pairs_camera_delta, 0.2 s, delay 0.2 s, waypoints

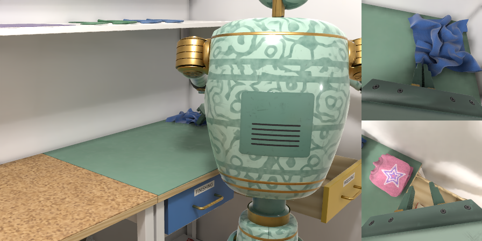R 483 -81 1716, 0 72 70, 100 0 0, 38. L 89 7 2016, -45 62 65, 73 -16 66, 2. Base. Camera 1312, 0 -97 -24

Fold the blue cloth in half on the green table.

R: position x=-1 y=+0 z=+0 rotation rx=+0.0 ry=+0.0 rz=-0.1 | L: position x=-20 y=-2 z=-32 rotation rx=-3.3 ry=+3.8 rz=-2.0 grip=+2 | base forward=+0 left=+0 turn_left=+0.0
